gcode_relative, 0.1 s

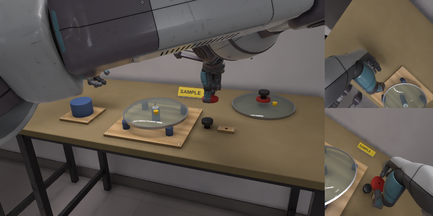R 748 -399 123, -1 0 -100, 100 -6 -1, 30, tips 24 23 135, 25 93 136, 8 56 79. L 811 69 153, -22 -79 -57, -15 -55 82, 43, tips 21 -27 153, 30 -89 155, 6 -90 154. Camera -171 -568 525, 85 33 -42, 34 -94 -5

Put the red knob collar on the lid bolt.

T1 G91 G1 X-1.1 Y23.8 Z-0.3 A0.0 B0.0 C0.0 S15.3
T2 G91 G1 X0.0 Y-0.1 Z0.0 A0.0 B0.0 C0.0 S42.5
